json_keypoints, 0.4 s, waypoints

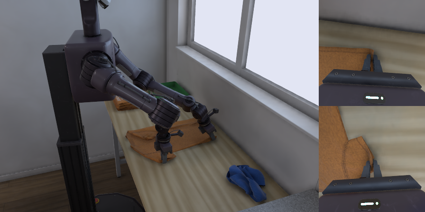R 345 -117 14, 0 1 -100, 23 -97 -1, 9. L 650 42 17, 44 11 -89, 24 -97 -1, 8. Base. Camera 182 -1226 892, 11 88 -45, 99 -13 -1
{"right": {"points": [344.6, -118.4, 134.1, 341.9, -103.1, 14.2, 348.5, -131.3, 14.0]}, "left": {"points": [596.9, 28.5, 123.7, 653.5, 28.5, 17.0, 647.0, 55.6, 17.1]}, "base": [0.0, 0.0, 0.000]}

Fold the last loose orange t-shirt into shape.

{"right": {"points": [344.3, -113.5, 131.5, 342.1, -102.4, 11.5, 346.9, -123.1, 11.4]}, "left": {"points": [594.2, 35.7, 118.7, 650.4, 38.5, 12.1, 645.5, 59.0, 12.2]}, "base": [-0.1, -0.1, 0.000]}
